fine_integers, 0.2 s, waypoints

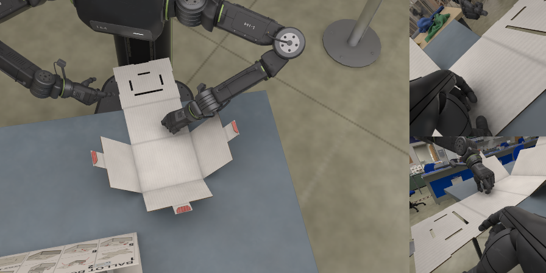R 226 -58 33, -70 43 -57, 52 85 0, 51, tips 13 -4 104, 13 83 105, 5 37 62, -8 34 55, -18 33 50. L 305 209 -2, -4 -1 -100, -32 95 0, 12, tips 14 -22 89, 14 -57 90, 5 -36 63, -8 -34 56, -18 -33 50. Base. Camera 1067 343 1489, -44 -2 -90, -16 98 6
22558,-5755,3338,-5889,-21119,-3131,5144,1279,-421,10432,1266,8297,10494,531,3669,6209,-832,3425,5548,-1818,3330,5016,30517,20905,-165,5060,-30567,114,1240,1395,-2176,8886,1448,-5709,8963,533,-3643,6272,-818,-3378,5586,-1757,-3259,4998,0,0,0

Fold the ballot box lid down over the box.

22416,-5982,3192,-5891,-21005,-3079,5165,1277,-467,10459,1269,8302,10478,533,3672,6148,-832,3423,5512,-1804,3331,5022,30439,20994,-988,5039,-30472,125,971,1446,-2476,8940,1498,-5460,9016,531,-3649,6209,-818,-3378,5436,-1745,-3256,4894,2,-11,-5
